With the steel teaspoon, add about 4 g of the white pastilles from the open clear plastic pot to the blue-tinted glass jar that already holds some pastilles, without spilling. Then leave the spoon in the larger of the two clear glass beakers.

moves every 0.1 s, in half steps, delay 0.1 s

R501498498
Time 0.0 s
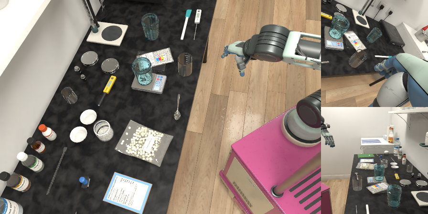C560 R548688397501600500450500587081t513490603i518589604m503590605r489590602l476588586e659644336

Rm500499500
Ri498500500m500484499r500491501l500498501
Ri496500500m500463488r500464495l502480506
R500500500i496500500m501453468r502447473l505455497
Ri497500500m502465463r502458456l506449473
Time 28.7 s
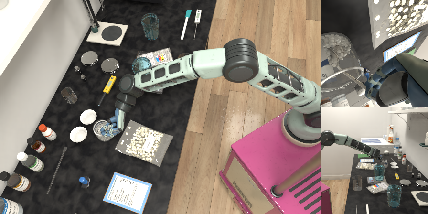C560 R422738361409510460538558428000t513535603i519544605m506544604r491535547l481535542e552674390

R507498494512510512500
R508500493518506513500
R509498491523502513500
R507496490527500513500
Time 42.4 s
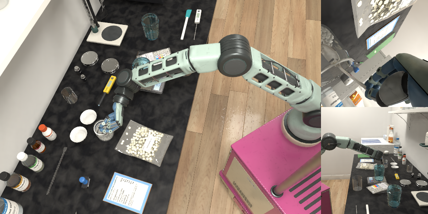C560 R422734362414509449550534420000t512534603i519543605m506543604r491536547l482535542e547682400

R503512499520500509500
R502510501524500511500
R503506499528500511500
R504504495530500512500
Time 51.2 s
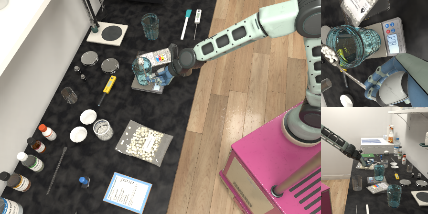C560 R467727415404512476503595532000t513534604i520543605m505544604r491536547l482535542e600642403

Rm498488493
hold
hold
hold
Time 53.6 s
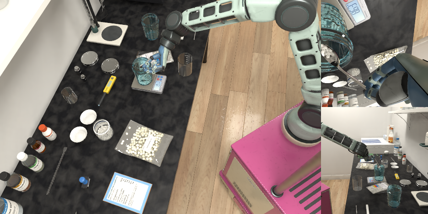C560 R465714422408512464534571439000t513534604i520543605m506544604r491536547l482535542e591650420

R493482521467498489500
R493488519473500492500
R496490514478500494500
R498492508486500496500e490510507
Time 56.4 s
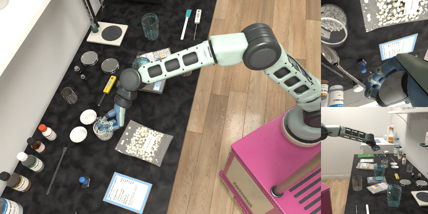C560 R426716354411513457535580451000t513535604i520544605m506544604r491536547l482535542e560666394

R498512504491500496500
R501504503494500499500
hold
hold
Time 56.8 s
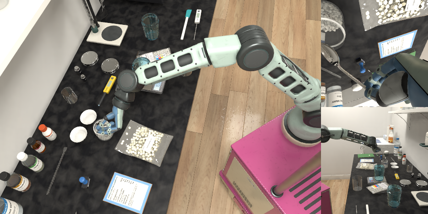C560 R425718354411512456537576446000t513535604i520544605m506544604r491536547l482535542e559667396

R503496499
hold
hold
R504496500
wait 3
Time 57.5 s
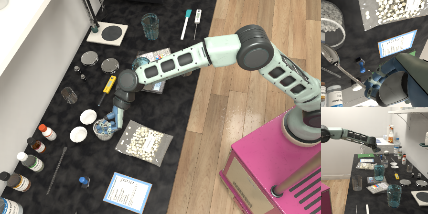C560 R425718355411512456537576446000t513535604i520544605m506544604r491536547l482535542e559667396

R505490503
R512478508
R523466517498500499500
R531458528497502497500
R543456542495504496500
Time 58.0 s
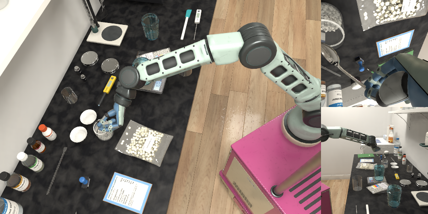C560 R428713358411512456537575445000t513535604i520544605m506544604r491536547l482535542e564663397

R553462553492504494500
R563470564488506492500
R567480570487508490500
R569484576485508489500
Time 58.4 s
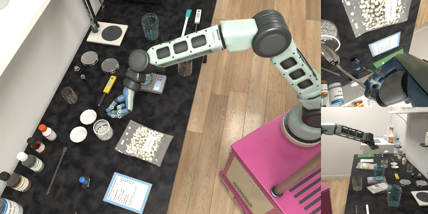C560 R440707370410514459538569439000t513535604i520544605m506544604r491536547l482535542e576655403

R569486576485508489500
R568488577485508489500
R569488576485508489500
R570488578483510488500
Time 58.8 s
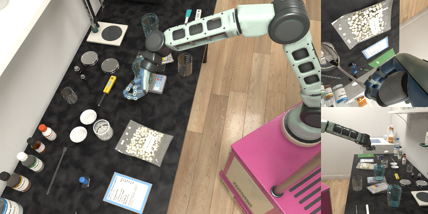C560 R454705388409518463540558429000t513535604i520544605m506544604r491536547l482535542e587648408

R570490578483510488500
R569490580485508489500
R568490577485508489500
R567492579485508489500
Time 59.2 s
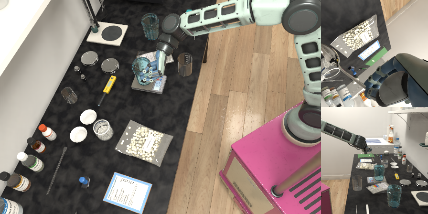C560 R469703405408522468539545420000t513535604i520544605m506544604r491536547l482535542e598644412

R567492579485508489500
R567492579485508489500
R571494581485510489500
R569494580485510489500
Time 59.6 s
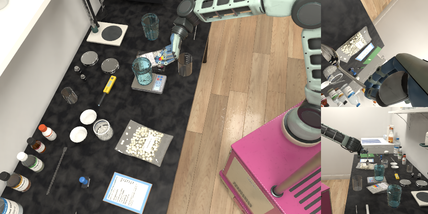C560 R484702424408526471537532413000t513535604i520543605m506544604r491536547l482535542e605642414

R567496579485508489500
R561504572485508489500
R555512563487506490500
R545520547492504494500
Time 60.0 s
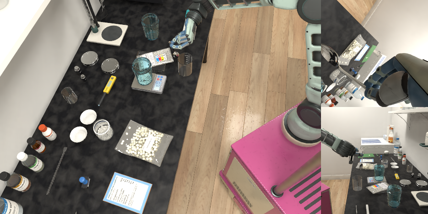C560 R498702441409531474533519408000t513535604i520543605m506544604r491536547l482535542e609642418

R532526530495504496500
R519524515
R509518504
R503510499
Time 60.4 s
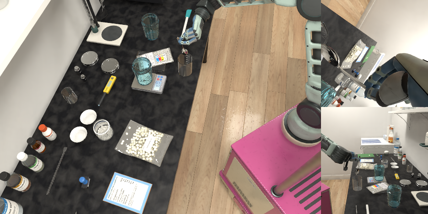C560 R504708447409533475531515406000t513535604i520543605m506544604r491536547l482535542e610643421

hold
hold
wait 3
R500498496
hold
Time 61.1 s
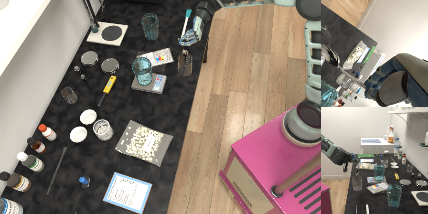C560 R504709447409533475531515406000t513535604i520543605m506544604r491536547l482535542e609643421

hold
hold
R501508498
R503522499498500499500
R503540499
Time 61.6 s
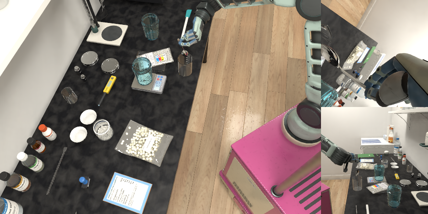C560 R504711447409533475531515406000t513535604i520543605m506544604r491536547l482535542e609644422

R503554499
R505562498
R507562499500498500500
R507556499
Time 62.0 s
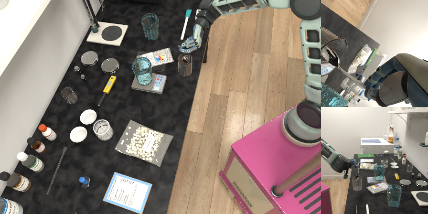C560 R505723447409533474532514406000t513535604i520543605m506544604r491536547l482535542e605647427

R505548498500500500500
R505536498
R503522499
R503508499
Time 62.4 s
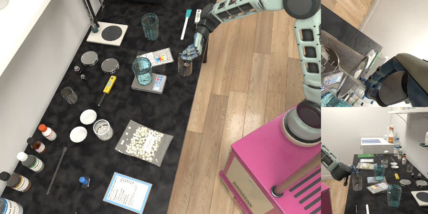C560 R505733447409532474532514406000t513535604i520543605m506544604r491536547l482535542e603649430

hold
R501498498
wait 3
R501500498
R503502499
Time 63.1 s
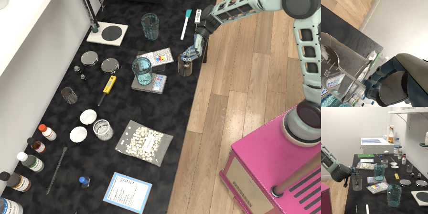C560 R506734447409533474532514406000t513534604i520543605m506544604r491536547l482535542e603649430

R503506499
R503506499
R501498498
hold
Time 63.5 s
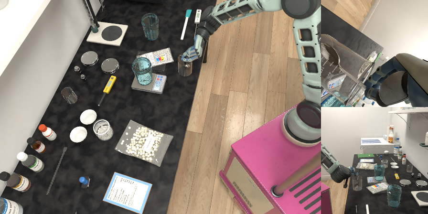C560 R506735447409533474532514406000t513534604i520543605m506544604r491536547l482535542e603649431

hold
hold
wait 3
R501500498
R501502498
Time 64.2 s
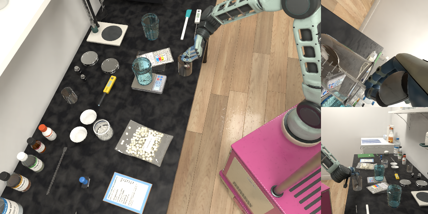C560 R506735447409533474532514406000t513534604i520543605m506544604r491536547l482535542e603649430

R500504500
hold
R501502498t503523489i496487494
R501498498
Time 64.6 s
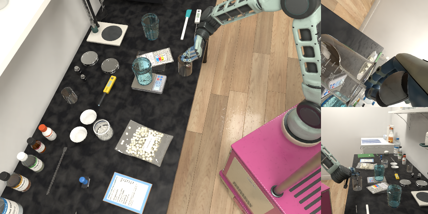C560 R506736447409532474532514406000t513534604i520543605m506544604r491536547l482535542e602650431

hold
Ri496488494
hold
Rt504524488i495490495
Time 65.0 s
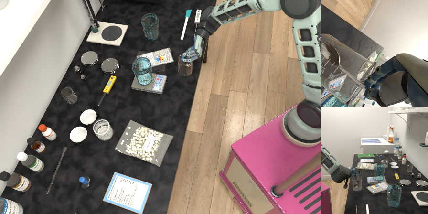C560 R506735447409533474532514406000t513534604i523542605m506544605r491536547l482535542e602650431

Ri495494497m498487492
Rt502514494i498497498m499493496
Rt500501500i502498500m500499500
Rt500498500i502499500m501501500
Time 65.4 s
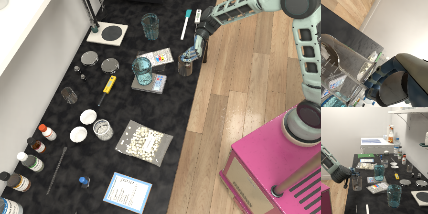C560 R506735447409533474532514406000t513534604i522544605m506545605r491536547l482535542e602650431

R503498499t500497500i502501499m500502499
Rt500497499i502503499m500504499
Rt500493500i502510500m500507500r500500501l500500501
Rt500490500i499513500m500511501r500498503l500499503
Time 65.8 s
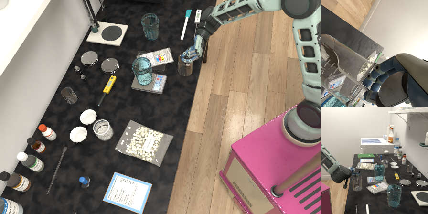C560 R506735447409533474532514406007t513529604i524547605m506549604r491536547l481535543e602650431

Rt500492501m499509501r500497504l501498505
Ri497507500r500500504l500499503
Ri497504501r500500503l501498503
Ri497503501l501499503
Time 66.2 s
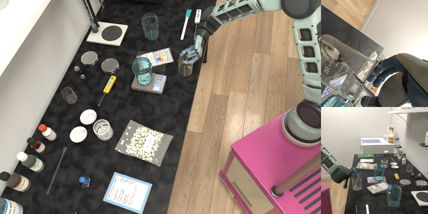C560 R506735447409533474532514406024t512521605i521558605m505558605r491535552l482533547e602650431

Ri497502501r500500502
hold
Rr500500502l500500501
R503496499i499500500
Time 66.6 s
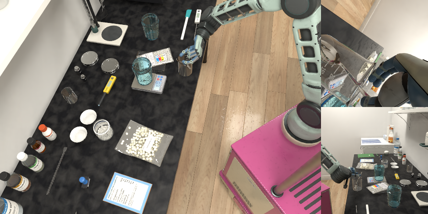C560 R506735447409533474532514406025t513521605i518559606m505558605r491534554l482533550e602650431

R505494498i500499500
R511492501i502498500
R518490504
R526486505
